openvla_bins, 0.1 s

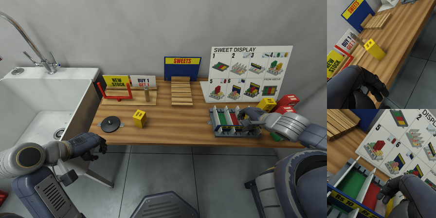R 366 68 631, 3 54 84, 7 -84 54, 43, tips 15 18 124, 23 75 125, 7 75 125, -10 41 60, -22 40 54. L -245 170 520, 0 62 79, -51 68 -53, 14, tips 15 -32 124, 24 -61 126, 7 -60 125, -10 -40 66, -22 -40 59. Base. Camera 615, 0 -62 -78

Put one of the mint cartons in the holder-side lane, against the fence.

142 120 117 128 138 144 174 128 128 128 128 128 128 128 128 128 128 128 128 128 128 129 128 128 128 128 128 128 36 128 128 128 128 128 128 128 128 128 128 128 128 128 128 128 128 128 128
